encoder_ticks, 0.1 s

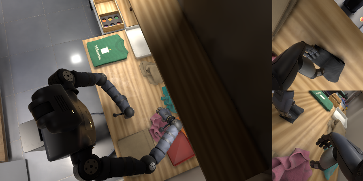R joints 60 24 -71 55 101 -67 -78, 590 -110 913, 0 0 -100, -9 100 0, 55, tips 15 12 124, 21 81 125, 4 82 125, -12 82 122, -28 84 109. L joints 35 13 -77 91 32 -96 -27, 363 59 824, 12 72 -69, 10 68 73, 42, tips 15 -18 125, 21 -75 125, 4 -75 125, -13 -76 122, -28 -77 109. Torso joints 827. Base. Camera 258 -191 2136, 18 27 -95, 92 -38 7
2728,2322,1239,2672,3201,1289,1162,55,15,12,124,21,81,125,4,82,125,-12,82,122,-28,84,109,2445,2194,1174,3080,2415,952,1742,42,15,-18,125,21,-75,125,4,-75,125,-13,-76,122,-28,-77,109,827,0,0,2048

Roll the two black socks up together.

2728,2322,1239,2672,3201,1289,1162,55,15,11,124,21,82,125,4,82,125,-12,82,122,-27,84,109,2444,2197,1178,3084,2419,956,1739,42,15,-18,125,21,-75,125,4,-75,125,-13,-76,122,-28,-77,109,827,0,0,2048
